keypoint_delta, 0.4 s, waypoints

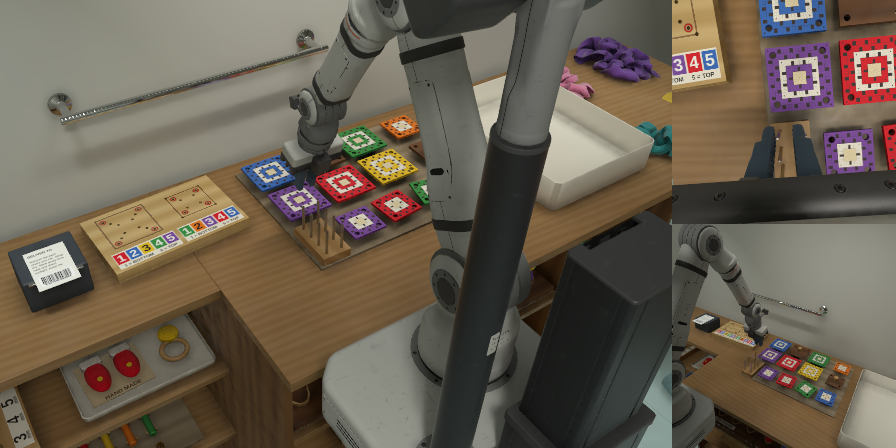R -44 852 1149, -16 95 25, 84 -1 54, 17. Base. Camera 994, 1 64 77, 100 -2 0

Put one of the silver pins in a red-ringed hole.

R497570488499501498498501499 B500500500
